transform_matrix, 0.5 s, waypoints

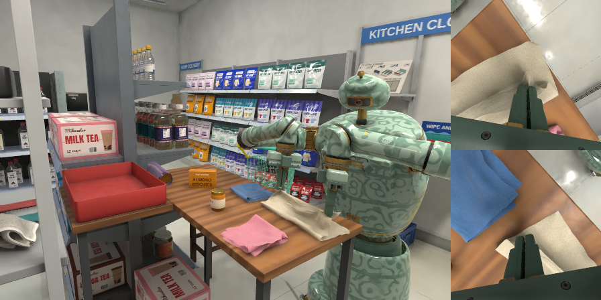R 517 -87 61, 12 0 -99, -82 56 -9, 2. L 550 130 59, 12 0 -99, 76 65 9, 2. Base. Camera 1204 545 374, -57 -80 -20, -82 58 2
right matrix: -0.556 -0.823 0.115 0.517 -0.829 0.560 0.004 -0.087 -0.068 -0.093 -0.993 0.061; gripper: 0.002
left matrix: -0.641 0.758 0.118 0.550 0.763 0.646 -0.002 0.130 -0.077 0.089 -0.993 0.059; gripper: 0.002
base: 0.000 0.000 0.000

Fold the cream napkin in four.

right matrix: -0.554 -0.828 0.083 0.505 -0.832 0.555 -0.008 -0.081 -0.040 -0.073 -0.997 0.052; gripper: 0.000
left matrix: -0.674 0.733 0.096 0.544 0.737 0.676 0.007 0.138 -0.060 0.076 -0.995 0.051; gripper: 0.000
